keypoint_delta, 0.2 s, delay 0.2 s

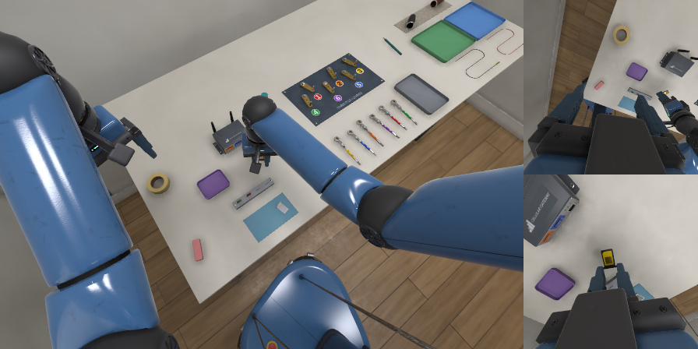R -12 631 330, 0 100 0, 100 0 6, 23. L -260 391 189, 0 100 0, 64 0 77, 94. Base. Camera 1491, -1 91 41, 100 1 0

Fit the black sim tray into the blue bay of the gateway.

R485505515506500492495499506 L500500500 B500500500
